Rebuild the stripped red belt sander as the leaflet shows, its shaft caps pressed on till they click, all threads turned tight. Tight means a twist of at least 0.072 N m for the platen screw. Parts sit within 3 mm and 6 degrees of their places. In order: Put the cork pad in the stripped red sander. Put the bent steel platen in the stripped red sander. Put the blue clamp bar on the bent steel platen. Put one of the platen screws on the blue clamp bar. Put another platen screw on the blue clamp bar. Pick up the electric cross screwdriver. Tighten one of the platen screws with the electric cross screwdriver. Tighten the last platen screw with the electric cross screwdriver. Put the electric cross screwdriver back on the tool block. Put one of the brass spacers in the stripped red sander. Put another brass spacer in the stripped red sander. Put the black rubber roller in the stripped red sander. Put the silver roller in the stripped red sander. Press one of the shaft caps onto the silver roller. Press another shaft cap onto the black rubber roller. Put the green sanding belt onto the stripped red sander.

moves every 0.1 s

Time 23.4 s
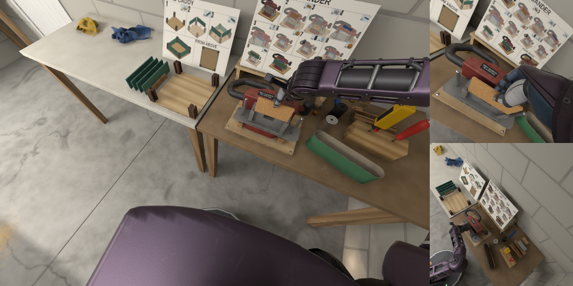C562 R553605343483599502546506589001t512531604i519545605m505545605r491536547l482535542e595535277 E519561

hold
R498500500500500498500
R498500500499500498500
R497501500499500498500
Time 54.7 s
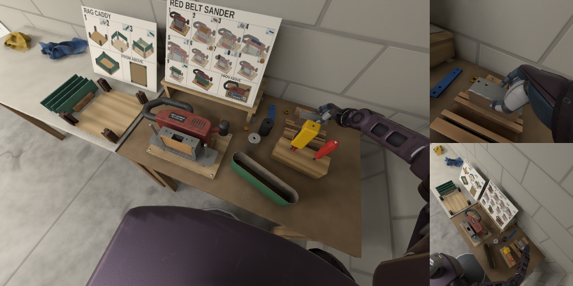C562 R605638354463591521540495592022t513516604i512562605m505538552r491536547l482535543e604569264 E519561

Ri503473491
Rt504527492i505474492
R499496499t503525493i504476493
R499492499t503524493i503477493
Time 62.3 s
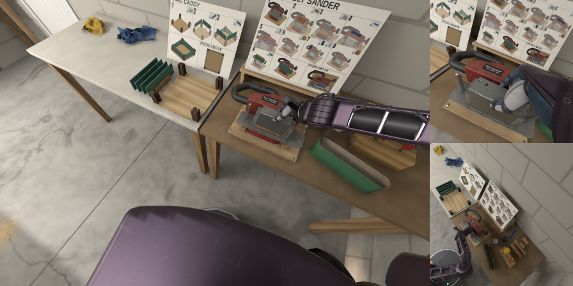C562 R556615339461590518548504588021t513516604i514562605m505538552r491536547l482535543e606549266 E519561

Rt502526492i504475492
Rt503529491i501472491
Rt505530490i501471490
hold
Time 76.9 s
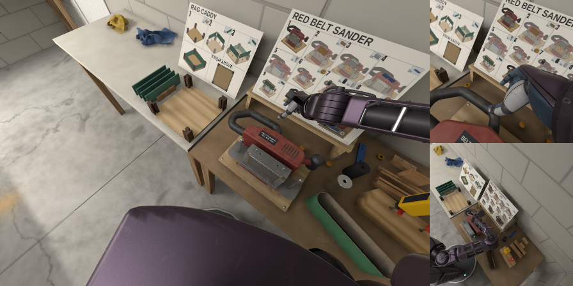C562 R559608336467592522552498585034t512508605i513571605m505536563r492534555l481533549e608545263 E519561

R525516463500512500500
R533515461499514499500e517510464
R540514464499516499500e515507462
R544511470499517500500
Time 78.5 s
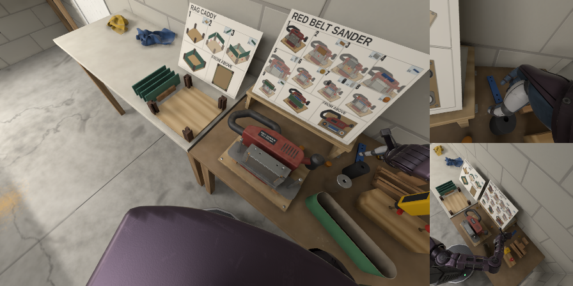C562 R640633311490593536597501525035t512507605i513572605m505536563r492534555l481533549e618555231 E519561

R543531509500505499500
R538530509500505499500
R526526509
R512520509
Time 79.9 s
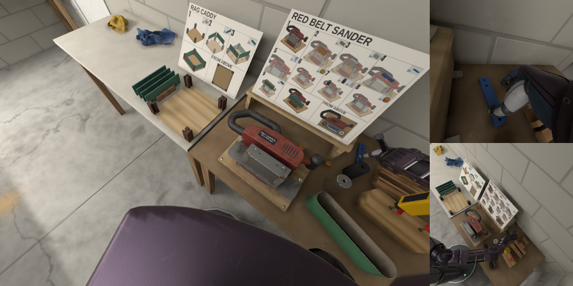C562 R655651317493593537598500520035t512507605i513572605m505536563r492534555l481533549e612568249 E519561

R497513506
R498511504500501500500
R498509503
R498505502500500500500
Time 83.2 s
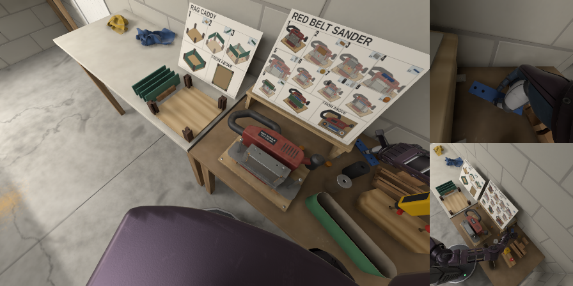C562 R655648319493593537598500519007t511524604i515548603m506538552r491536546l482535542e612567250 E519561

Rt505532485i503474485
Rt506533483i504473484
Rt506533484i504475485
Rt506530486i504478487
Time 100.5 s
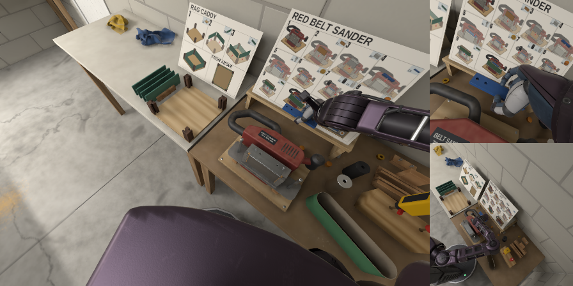C562 R570608330473594521568503574012t516523591i518557592m505538553r491536547l482535543e611547257 E519561

hold
hold
B496501500
B486505500
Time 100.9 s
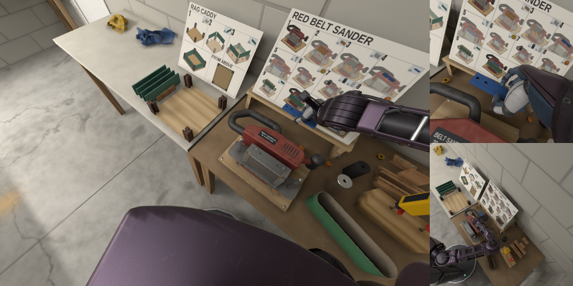C562 R570608330473594521567503574012t518523591i518557592m505538553r491536547l482535543e611546257 E519561

R498499498 B472511500
B459517500
B451520500
B445522499
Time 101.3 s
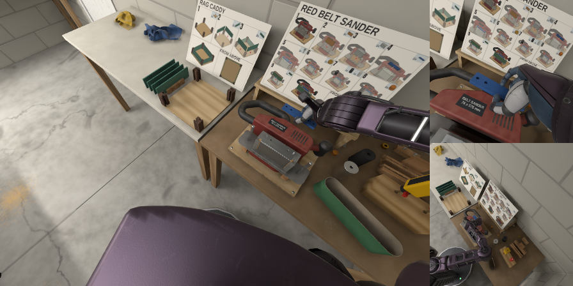C562 R569607330473594521567503574012t518523591i518557592m505538553r491536547l482535543e613546259 E519561

B446522499
B451520500
B461515500
B475510500
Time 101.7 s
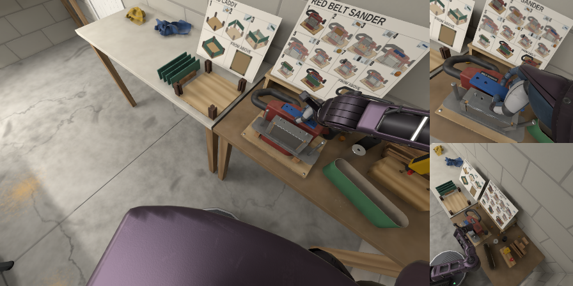C562 R570607331473594521568502574012t518523591i518557592m505538553r491536547l482535543e613547259 E519561

B489505500
hold
hold
hold
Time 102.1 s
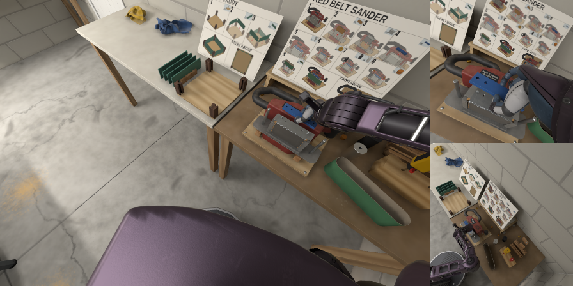C562 R570608330473594521568503574012t518523591i518557592m505538553r491536547l482535543e611547256 E519561

hold
hold
hold
hold
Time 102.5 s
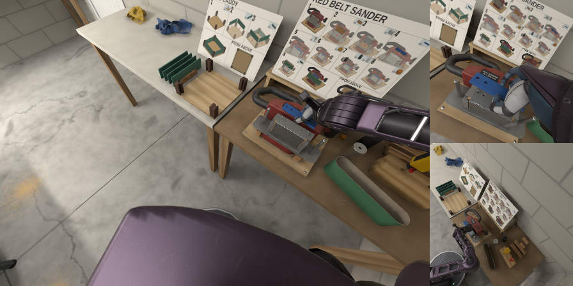C562 R570608330473594521567503574012t518523591i518557592m505538553r491536547l482535543e611547257 E519561

R501509500497500499500
R501518499495500498500
R501519499496499498500
R500513500498499498500
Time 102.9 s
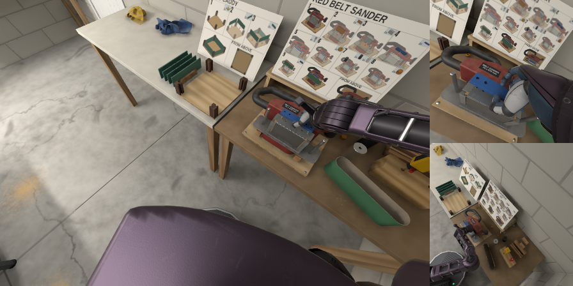C562 R571614330475595516567505574012t518523591i518557592m505538553r491536547l482535543e610549259 E519561

R500507499499500499500
R499504499
hold
R499500500
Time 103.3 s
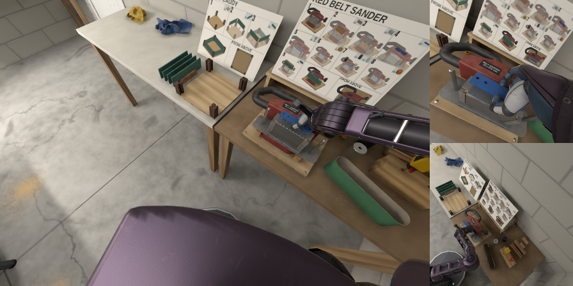C562 R571616330476596515567505574012t518523591i518557592m505538553r491536547l482535543e610550259 E519561

R499500500
hold
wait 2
R499500499500499499500
R499500499501499499500
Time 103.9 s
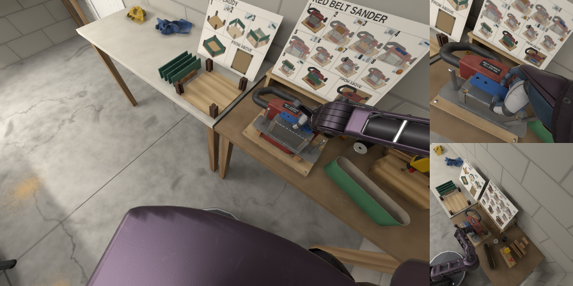C562 R571616330476596515567505574012t518523591i518557592m505538553r491536547l482535543e610550259 E519561

R499501499501499499500
R499501500501498499500
R499501500501498499500
R499502499501499499500
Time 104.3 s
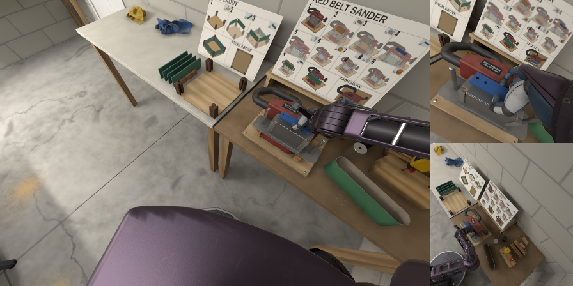C562 R571617330477596516565503576012t518523591i518557592m505538553r491536547l482535543e610551259 E519561

R499503499
R499503500
R499503500
R499503499
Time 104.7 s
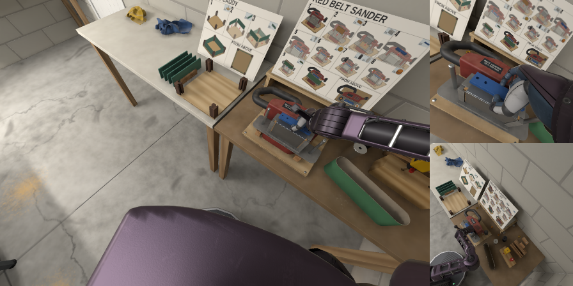C562 R571619330477596517565502576012t518523591i518557592m505538553r491536547l482535543e610552259 E519561

R499502499
hold
R499500500
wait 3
R499500500
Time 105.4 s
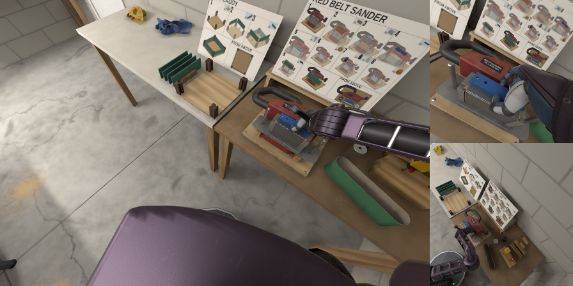C562 R571619330477596517565502576012t518523591i518557592m505538553r491536547l482535543e610552259 E519561

R499501500
hold
hold
hold
R498500499t501508497i499490495
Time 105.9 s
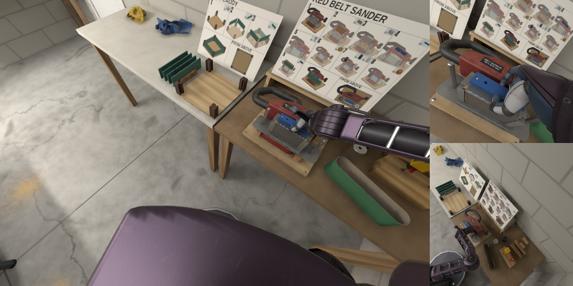C562 R571620330477596517565502576012t518523591i518557592m505538553r491536547l482535543e610552259 E519561

Rt499500500i500499500
Rt500498500i501502500
R499499500t500496500i501504500
Rt499493500i499507500m500499502r500500501l500500501
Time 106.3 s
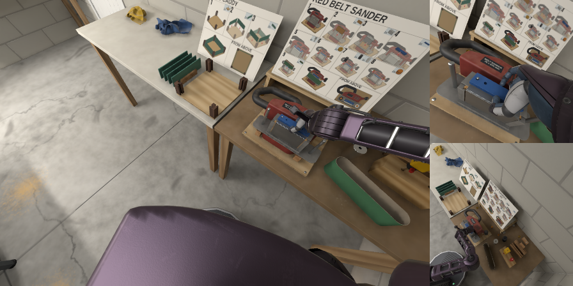C562 R571620330477596517565502576016t518520591i518559592m505538553r491536547l482535543e610553259 E519561

Rt497494500i497506500m500500505r501497503l500500503
Ri497503500m500500505r500498505l500499503
Rt497499500i497501500m500500505r500499503l501498505
R499491499m500500504r500500502l501498503e501493499
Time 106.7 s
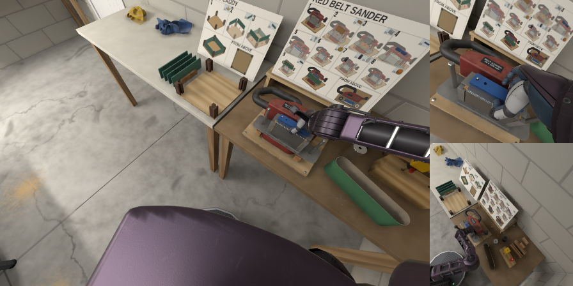C562 R571620330477596517565503576023t515515591i515564592m505537559r491534551l482534547e610553259 E519561

R499476499t499500500m500499504r500500502l501499502
R499466499t499500499l500500501
R498464500r500500502l500500502
R498473500m500500501r500500502e500484497
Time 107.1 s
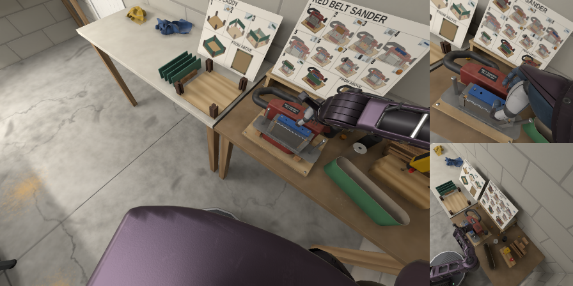C562 R571607330477596517565502576023t513515590i514564592m505537562r492533554l482533550e611546257 E519561

R499487500
Rr500500502
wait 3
Ri499500500
Rt500499503i499503504m500500503
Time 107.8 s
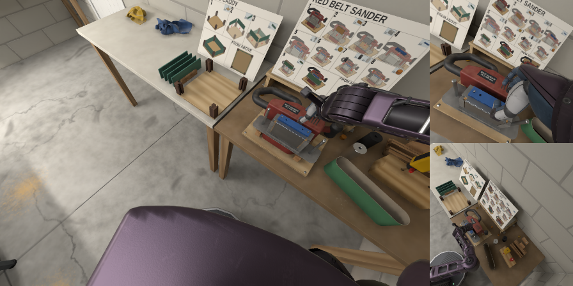C562 R571605330477596517565502576023t513515590i514564592m505537562r492533556l482533550e611544257 E519561

Rt501492510i501511511m499503518
Rt501483513i502519512m499522536
Rt501478509i504520507m500544537
Rt500482503i505510502m501545523
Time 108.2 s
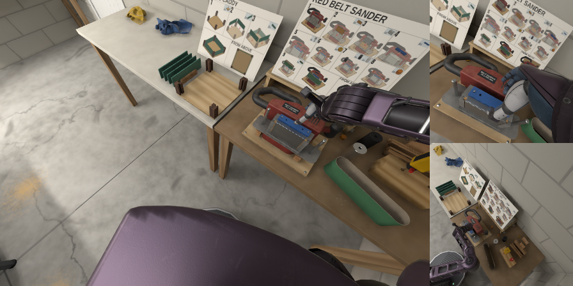C562 R571605330477596517565502576058t514499603i515584604m504555598r492533556l482533550e611544257 E519561

Rt498491500i502505500m501532507
Rt498496500i503502500m501516501
Rm500507500
hold
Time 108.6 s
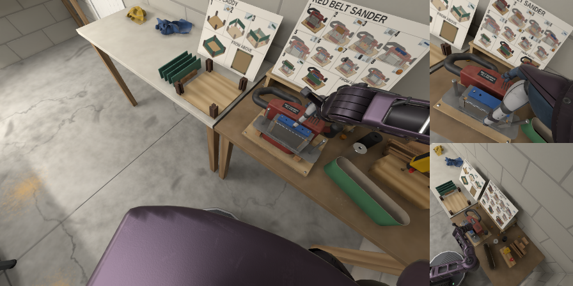C562 R571605330477596517565502576081t512489603i519589604m505589606r492533556l482533550e611544257 E519561

B501498501
B502492503
B504482506
B506472509
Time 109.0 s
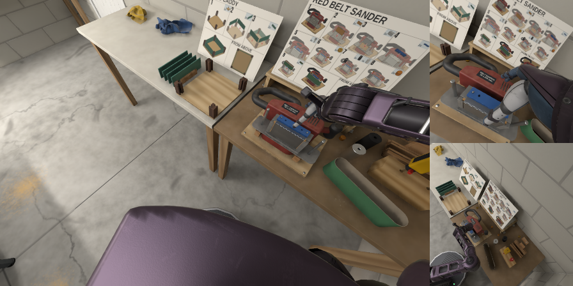C562 R572605330477596517565502576081t512490603i520589604m505589605r492533556l482533550e612544257 E519561

B508463512
B510455515
B512449518
B513445520
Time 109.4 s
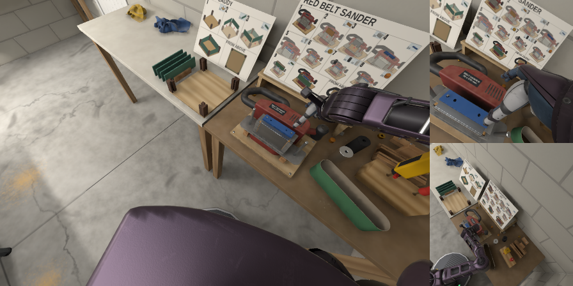C562 R571605330477596517565502576081t512490603i520589604m505589605r492533556l482533550e611544257 E519561

B514441521
B515439521
B515440520
B514441520
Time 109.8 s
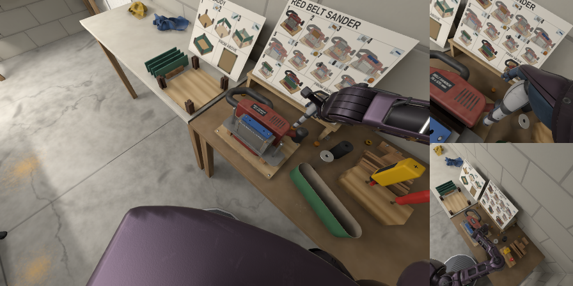C562 R571605330477596517565502576081t512490603i520589604m505589605r492533556l482533550e611544257 E519561

B512446519
B511452517
B510459514
B508467511
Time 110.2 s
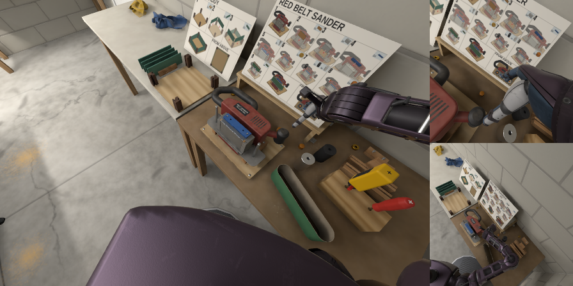C562 R571605330477596517565502576081t512490603i520589604m505589605r492533556l482533550e610544258 E519561

B505476508
B503486505
hold
hold
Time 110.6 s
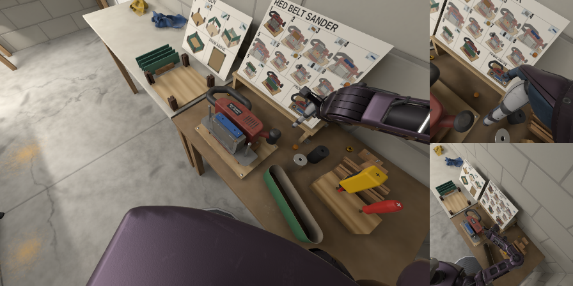C562 R570605330477596517565502576081t512490603i520589604m505589605r492533556l482533550e609544258 E519561

hold
hold
hold
R516506497499501499500t500514501i500491501m500491500
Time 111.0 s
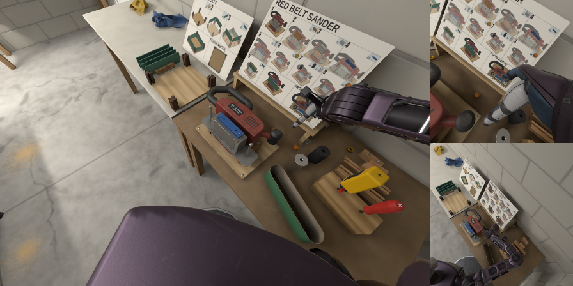C562 R571605330477596517565502576081t512490603i520589604m505589605r492533556l482533550e611544257 E519561

R531512495498502497500t500516501i500488501m500488500
R543516494497503496500t500514501i500487501m500488500
R550518493497503495500t500511500i500489500m500488500e508505479
R552520492497504495500t500513500i500489500m500488500e507505480
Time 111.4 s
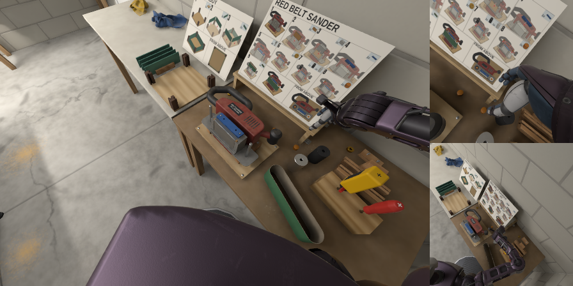C562 R588611328482598513568502574056t512506605i520574606m505575605r492533556l482533550e614546250 E519561

R553519492497504495500t500512500i500490500m500488500e506505482
R553519492496504495500t500511500i500489500m500488500
R553519493496503495500t500509500i500488500m500488500
R552520493496504495500t501504499i500497499m500497499r500500499
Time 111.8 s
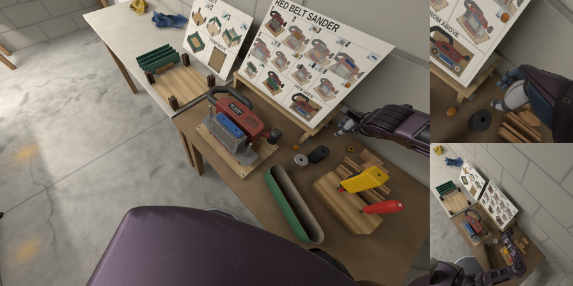C562 R611620325489599509571502570027t512520605i520560606m505560606r492533556l482533550e616549244 E519561

R552520493496504495500t502518495i499491498m500491497r500500498l500500498
R552521492497504496500t500505499i500495499m500497499r500500499l500500499
R552521492497503496500t501517494i499488497m500490497r500501499l500500499
R551523493497503496500t499493502i501501501m500501502r500500501l500500501
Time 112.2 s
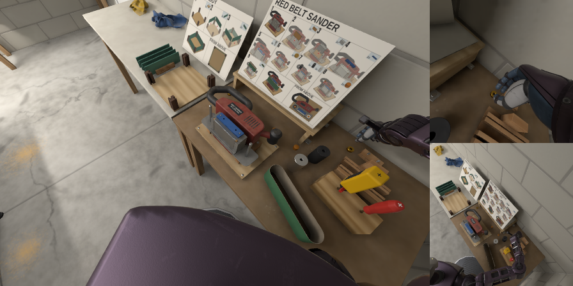C562 R633629321495600504575501566008t513532602i519552604m505553604r492534554l482533549e616553244 E519561

R550524493498503496500t501506498i500497499m500497499r500501500l501500500
R548526494498502497500t499489504i501505502m500504502r500500501l501500501
R544526494498502497500
R530524498t499492502
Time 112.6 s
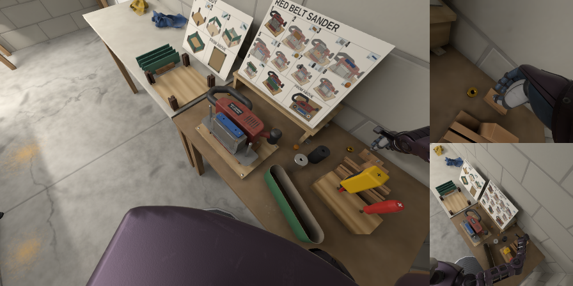C562 R654640318499600500577501564014t513527604i520553605m505554605r492534555l482533550e613560250 E519561

R515520501
R505514502
R501508501
R499504500
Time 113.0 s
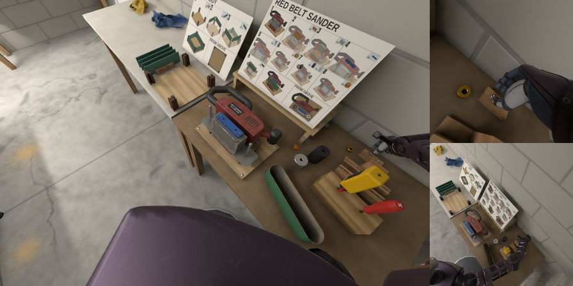C562 R658646319499600500577500563018t512524604i520554605m505555605r492534555l483533550e610567255 E519561

R499502500
hold
hold
hold
